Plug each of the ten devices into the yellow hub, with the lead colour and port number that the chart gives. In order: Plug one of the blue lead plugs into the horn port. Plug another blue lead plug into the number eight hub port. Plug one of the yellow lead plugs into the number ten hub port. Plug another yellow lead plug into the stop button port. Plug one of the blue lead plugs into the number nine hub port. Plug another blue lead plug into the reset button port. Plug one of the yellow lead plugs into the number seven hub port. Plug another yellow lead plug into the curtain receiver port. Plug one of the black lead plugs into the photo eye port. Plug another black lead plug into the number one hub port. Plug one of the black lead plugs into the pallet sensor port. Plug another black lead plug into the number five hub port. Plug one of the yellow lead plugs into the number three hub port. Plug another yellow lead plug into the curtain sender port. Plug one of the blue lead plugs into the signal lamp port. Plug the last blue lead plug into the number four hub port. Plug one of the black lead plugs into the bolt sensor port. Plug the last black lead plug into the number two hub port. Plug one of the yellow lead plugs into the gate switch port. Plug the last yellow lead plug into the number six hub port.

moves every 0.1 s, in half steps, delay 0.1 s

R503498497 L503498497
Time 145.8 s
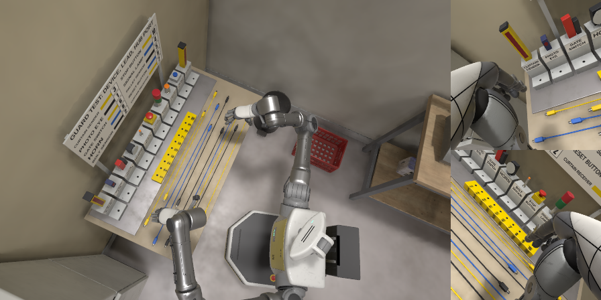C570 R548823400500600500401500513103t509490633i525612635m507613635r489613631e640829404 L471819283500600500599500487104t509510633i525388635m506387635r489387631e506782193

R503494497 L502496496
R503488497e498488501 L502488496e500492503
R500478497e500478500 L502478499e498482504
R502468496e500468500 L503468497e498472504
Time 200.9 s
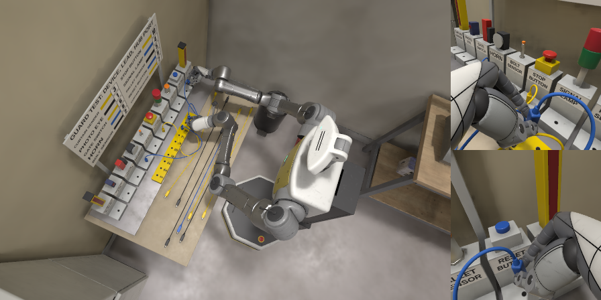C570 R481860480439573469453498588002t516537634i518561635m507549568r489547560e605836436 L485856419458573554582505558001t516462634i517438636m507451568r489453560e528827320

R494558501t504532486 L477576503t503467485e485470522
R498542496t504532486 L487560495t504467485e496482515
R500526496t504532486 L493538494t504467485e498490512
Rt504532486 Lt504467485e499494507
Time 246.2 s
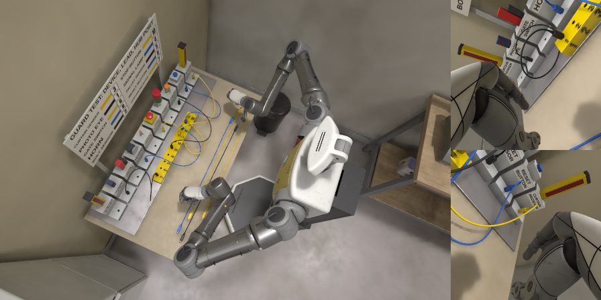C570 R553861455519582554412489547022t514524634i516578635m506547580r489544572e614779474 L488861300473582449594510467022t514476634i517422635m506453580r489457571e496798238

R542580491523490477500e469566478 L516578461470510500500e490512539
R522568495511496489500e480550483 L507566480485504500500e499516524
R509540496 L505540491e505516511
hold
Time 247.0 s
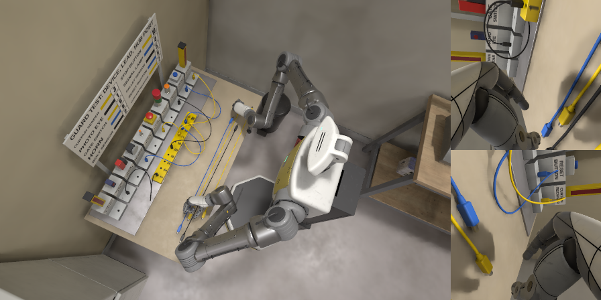C570 R561877454525571566409495540022t514524634i516578635m506547580r489544572e609790470 L491877292470571436592504461022t514476634i517422635m506453580r489457571e496801243

hold
R502500499 L501500502
hold
hold
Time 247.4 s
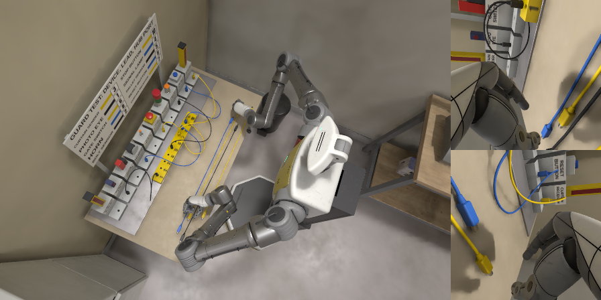C570 R561877454526571566409495540022t514524634i516578635m506547580r489544572e609790470 L491877292470571436592504461022t514476634i517422635m506453580r489457571e496801243

hold
R500530496t501502500i500498500 L503530497t500498500i499502500
R499560494502498499500t501504500i500496500 L504562494499500503500t501496500i500504500
R499562494 L502562495e513532514
R500546496t501504500i500496500 L503548497t501496500i500504500e507520512
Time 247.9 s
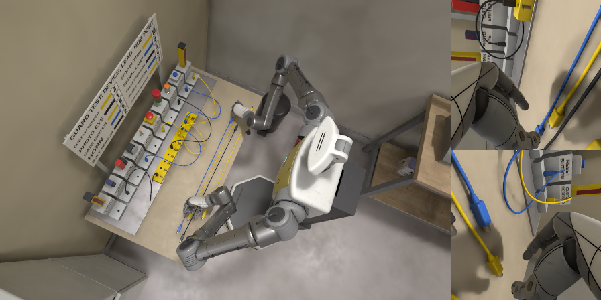C570 R560886453526570567408496540018t515527634i517576635m506547580r489544572e608797467 L491886292469570436592504461018t515473634i516424635m506453580r489457571e498807245

R501530497t501503500i500496500 L503532497i500504500
R503520497t501503500i500496500 L504520498502500499500t500497500
Rt501503500i500496500 L501508497t501497500i500504500
Rt501503500i500496500 Lt501497500i500504500
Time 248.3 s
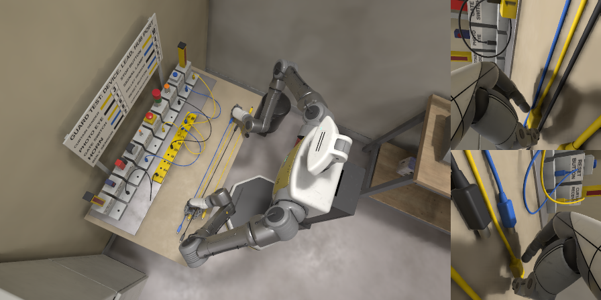C570 R560892453525570567408496540013t515530634i517572635m506547580r489544572e607800466 L491892292469570436592504461014t515470634i517428635m506453580r489457571e499809246

R500498500t501503500i500496500 Lt501497500i500504500
Rt501503500i500495500 Lt501497500i500504500
Rt501503500i500495500 Lt501497500i500504500
Rt500503500i500495500 Lt500497500i500505500
